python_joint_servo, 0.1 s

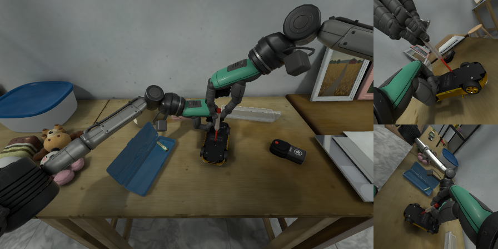R joints 112 43 -86 94 115 -63 -32, 553 -44 165, 0 6 -100, 17 98 5, 0, tips 14 39 123, 24 57 126, 6 50 124, -10 43 56, -22 41 51. L joints 74 25 -57 74 110 -54 -62, 613 -48 50, 7 -48 -87, -8 87 -49, 0, tips 21 -44 80, 17 -51 125, 6 -43 74, -10 -40 66, -23 -39 60. Torso joints 122. Base. Head 5 25. Camera 220 8 420, 74 7 -66, 8 -100 -2
right.servo_j([1.963, 0.746, -1.496, 1.643, 2.009, -1.096, -0.556])
right.gripper.move(0.000)
right.move_thumb(0.014, 0.039, 0.123)
right.move_index(0.024, 0.057, 0.126)
right.move_middle(0.006, 0.050, 0.124)
right.move_ring(-0.010, 0.043, 0.056)
right.move_little(-0.022, 0.041, 0.051)
left.servo_j([1.295, 0.433, -0.995, 1.287, 1.923, -0.936, -1.087])
left.gripper.move(0.000)
left.move_thumb(0.021, -0.044, 0.080)
left.move_index(0.017, -0.051, 0.125)
left.move_middle(0.006, -0.043, 0.074)
left.move_ring(-0.010, -0.040, 0.066)
left.move_little(-0.023, -0.039, 0.060)
torso.move(0.122)
base.move(0.000, 0.000, 0.000)
head.move(0.081, 0.429)

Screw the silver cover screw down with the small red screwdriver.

right.servo_j([1.963, 0.744, -1.493, 1.636, 2.012, -1.103, -0.559])
right.move_thumb(0.014, 0.053, 0.118)
right.move_index(0.020, 0.043, 0.119)
right.move_middle(0.007, 0.050, 0.124)
right.move_little(-0.021, 0.041, 0.052)
left.servo_j([1.291, 0.428, -1.001, 1.275, 1.918, -0.938, -1.094])
left.move_index(0.016, -0.051, 0.125)
left.move_middle(0.006, -0.044, 0.075)
left.move_ring(-0.010, -0.040, 0.067)
left.move_little(-0.022, -0.038, 0.060)
head.move(0.078, 0.429)
